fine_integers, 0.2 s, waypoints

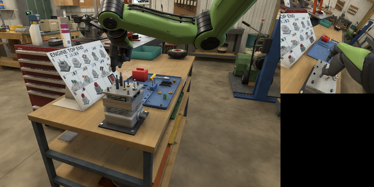R 417 -498 1056, 18 -11 -98, -37 -93 3, 18, tips 15 23 124, 15 70 126, 7 43 74, -10 40 66. Base. Camera 334 155 1240, -1 -91 -42, -100 1 -1
41699,-49790,105633,29970,-5755,3105,1832,1454,2350,12443,1459,7025,12557,657,4338,7404,-985,4031,6575,0,0,0

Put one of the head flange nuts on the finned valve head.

41684,-49801,105599,29982,-5756,3090,1721,1463,2453,12453,1484,6897,12584,646,4355,7359,-985,4031,6587,0,0,0
